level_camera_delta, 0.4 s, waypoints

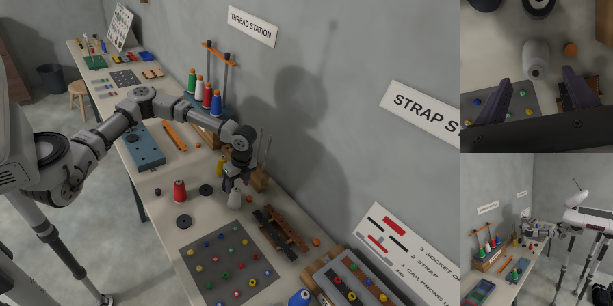R 80 710 616, 0 100 0, 84 0 54, 66. Base. Camera 830, 5 67 74, 100 -8 0

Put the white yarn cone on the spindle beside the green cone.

R498549502 B500500500
